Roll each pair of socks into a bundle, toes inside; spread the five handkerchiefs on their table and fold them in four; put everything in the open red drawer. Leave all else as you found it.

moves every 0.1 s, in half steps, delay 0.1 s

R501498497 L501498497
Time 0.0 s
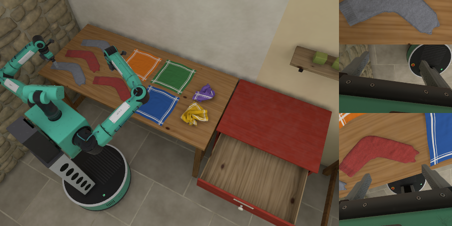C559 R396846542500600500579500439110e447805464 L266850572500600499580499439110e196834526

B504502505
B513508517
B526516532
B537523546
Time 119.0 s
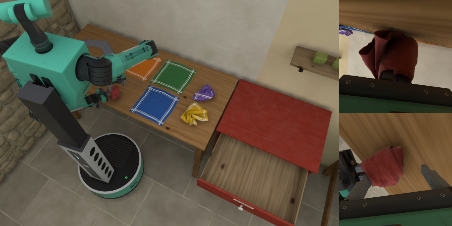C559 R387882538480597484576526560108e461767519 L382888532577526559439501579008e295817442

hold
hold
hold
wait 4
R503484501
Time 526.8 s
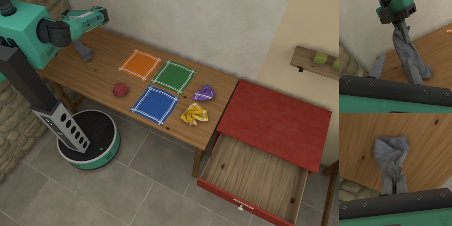C559 R300850640500600499524500403005e377765596 L274844616556517581563554445044e197805497

R496504502500462500500
R495504503500462500500
R495504503500462500500
R495502503500462500500
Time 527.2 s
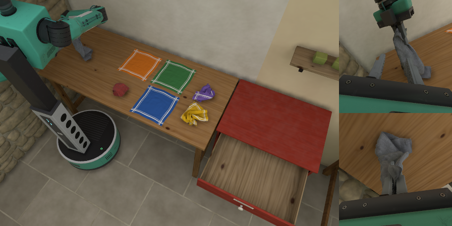C559 R299851641500600500551500414005e375764598 L274844616556517581563554445044e197805497

R496502502500460500500
R496502502500460500500
R496500502500464500500
R497498499501478502500
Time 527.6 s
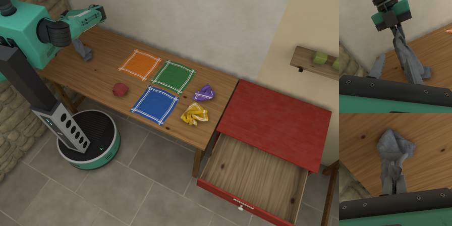C559 R298852642500600500574499432005e372763599 L274844616556517581563554445044e197805497

hold
hold
hold
hold
R503490501509498495500
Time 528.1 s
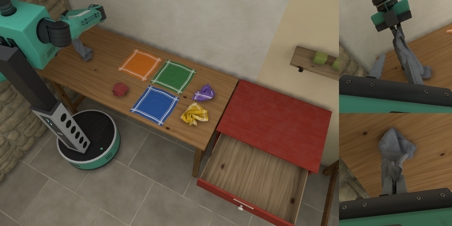C559 R297852642500600500578500437005e372763599 L274844616556517581563554445044e197805497

R505482504519498493500
R505480506522498491500
R505480504522498491500
R505480504523496493500
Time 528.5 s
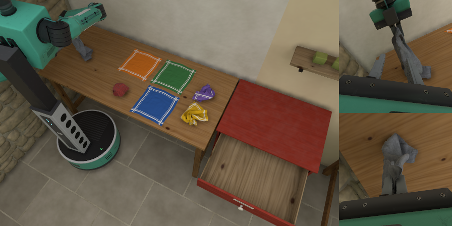C559 R298849643504599511578503438005e373759600 L274844616556517581563554445044e197805497

R505480504523496493500
R505480506522498491500
R505478506522498491500
R503478505523496493500
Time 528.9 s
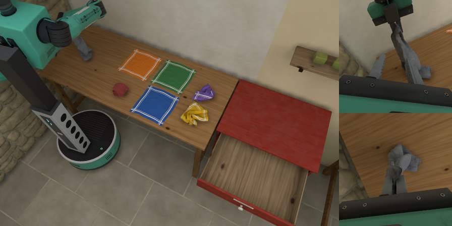C559 R299845645510596528580509440005e373755601 L274844616556517581563554445044e197805497

R505478504523496493500
R505478506522498491500
R505478506522498491500
R505480504523498493500
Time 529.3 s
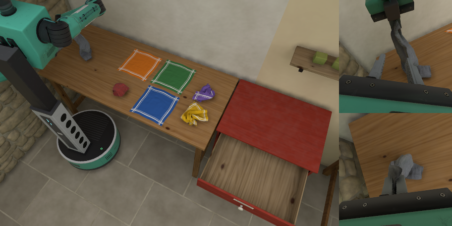C559 R300841647515589544582513444005e373752602 L274844616556517581563554445044e197805497

R504480503523498493500
R503486501
R502492499504498498500
hold
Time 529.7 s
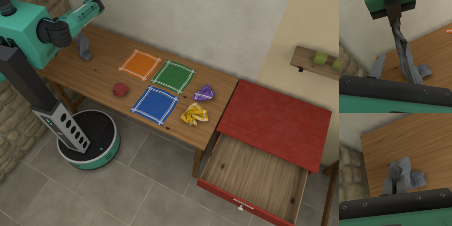C559 R300837648519580556583517447005e371751603 L274844616556517581563554445044e197805497

hold
hold
hold
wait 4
L510504502502502499504
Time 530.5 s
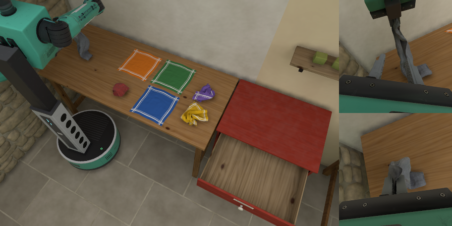C559 R300837648519581556583517447005e371751603 L274844616556517581563554445044e197805497

L518510504506504499507
L522512509506504499500
L526512511505504497504
L528508515505506497500
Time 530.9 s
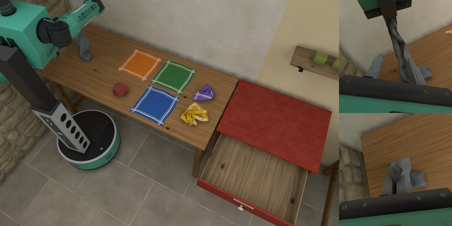C559 R300837648519581556583517447005e371751603 L278846618558514580562556445055e199807499

L526506516506506499504
L525504519506506499500
L528502519506504499503
L529502521506504499500
